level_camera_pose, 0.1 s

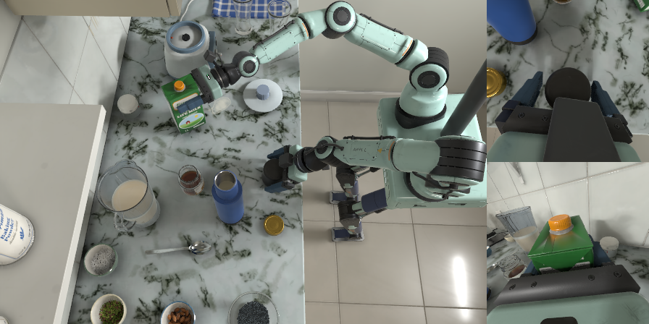R -212 934 617, -88 9 -46, -47 0 89, 63. L 59 1061 438, -64 77 6, 9 0 100, 94. Camera 1092, -2 91 41, 100 2 0
R447734404412509454453500589063 L515765360436577506509500600094

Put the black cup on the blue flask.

R447733404412509454453500589054 L514766360436577506509500600094
